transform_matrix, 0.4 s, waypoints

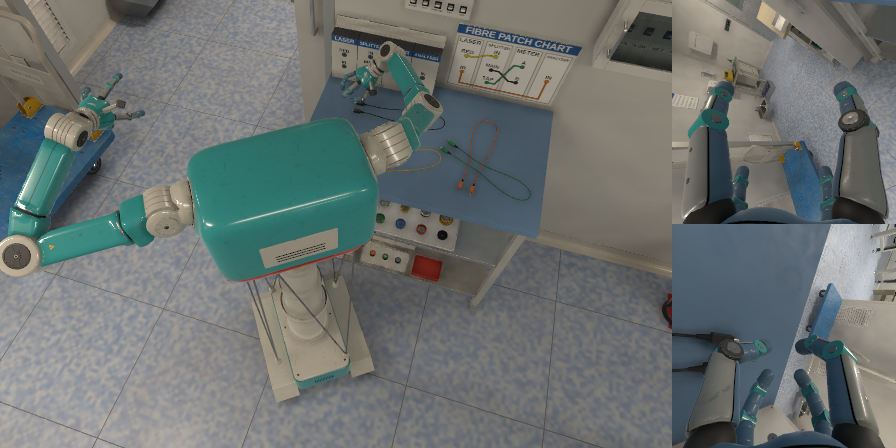R 541 -348 86, 11 67 -73, 80 38 47, 38, tips 0 -26 123, 25 0 123, 0 25 123, -25 0 123. L 384 356 428, 80 -37 -47, -54 -79 -30, 126, tips 0 73 123, 73 0 123, 0 -73 123, -73 0 123. Base. Camera -652 70 1364, 47 -14 -87, -30 -95 -1
right matrix: -0.592 0.798 0.110 0.541 0.634 0.377 0.675 -0.348 0.497 0.470 -0.730 0.086; gripper: 0.038; thumb: 0.000 -0.026 0.123; index: 0.025 0.000 0.123; middle: 0.000 0.025 0.123; ring: -0.025 0.000 0.123
left matrix: 0.257 -0.538 0.803 0.384 -0.497 -0.786 -0.368 0.356 0.829 -0.304 -0.469 0.428; gripper: 0.126; thumb: 0.000 0.073 0.123; index: 0.073 0.000 0.123; middle: 0.000 -0.073 0.123; ring: -0.073 0.000 0.123
base: 0.000 0.000 0.000

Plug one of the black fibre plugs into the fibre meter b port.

right matrix: -0.311 0.871 0.381 0.536 0.812 0.035 0.583 -0.434 0.494 0.490 -0.718 0.075; index: 0.026 0.000 0.123; middle: 0.000 0.026 0.123; ring: -0.026 0.000 0.123
left matrix: 0.256 -0.538 0.803 0.384 -0.497 -0.786 -0.368 0.356 0.829 -0.305 -0.469 0.428
